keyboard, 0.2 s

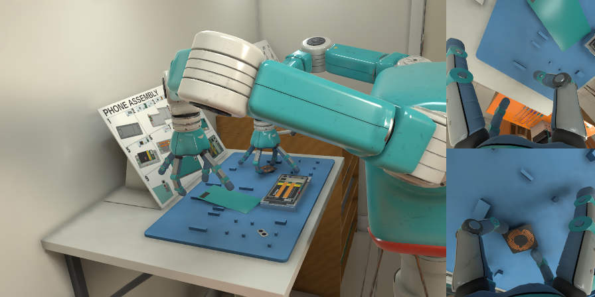R 90 466 1094, 0 100 0, -57 0 -82, 53, tips 0 -33 114, 96 0 108, 0 33 114, -92 0 112. L -94 355 787, 0 100 -1, 59 1 81, 59, tips 0 36 123, 96 0 108, 0 -37 124, -96 0 109. Base. Camera 480, -3 33 94, 100 9 0

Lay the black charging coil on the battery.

R> x1 thumb 0 3 -2 middle 0 -2 -2 L> x1
